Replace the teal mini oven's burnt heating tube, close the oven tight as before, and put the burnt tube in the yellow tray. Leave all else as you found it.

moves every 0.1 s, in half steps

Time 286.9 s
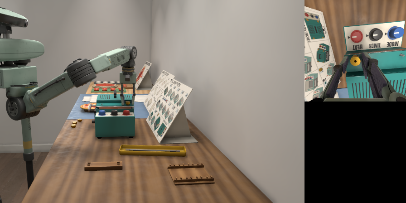C511 R474575620500600499400500496038e434532542

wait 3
R500482500502502500500
R498462502
R491452508500490500500
R478456514500476500500
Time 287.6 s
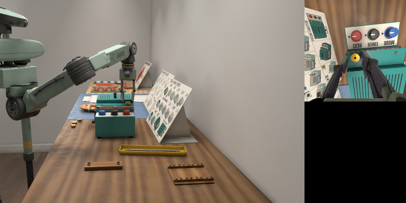C511 R473569621500600500400500494038e433529543

R456462529500456500500
R432464541500440500500
R414470554500426500500
R406480558500418500500e516506534
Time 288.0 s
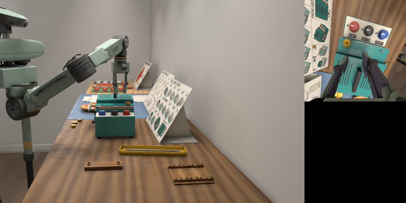C511 R461561629500600500410500456038e434527547

R406490560500412500500e521514541
R408496559500410500500e522516547
R404502560498408500500e523518555
R404506560500406500500e524520561
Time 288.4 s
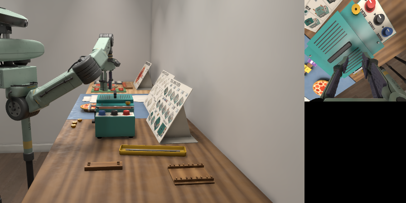C511 R442560641501600500454500411038e438530556

R408514557500406502500e523526565
R410520555500406502500e521530569
R410530557500406502500e519532578
R412536557500406500500e515532581
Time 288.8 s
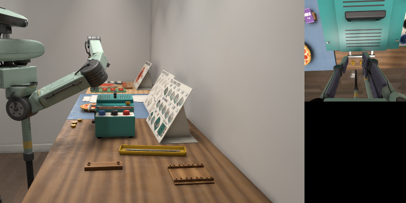C511 R423564653500600500519500402038e442535570

R414546554500406500500e513540583
R417556552500408500500e506528572
R428570546500412502500e501522559
R439582538500416502500
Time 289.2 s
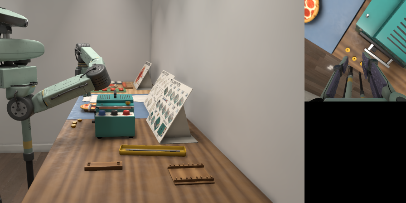C511 R406575663501600500575499434038e443541586

R454592528500422502500e508540535
R467598520500426500500e507534521
R485584510502448500500e507530507
R494566503502468502500
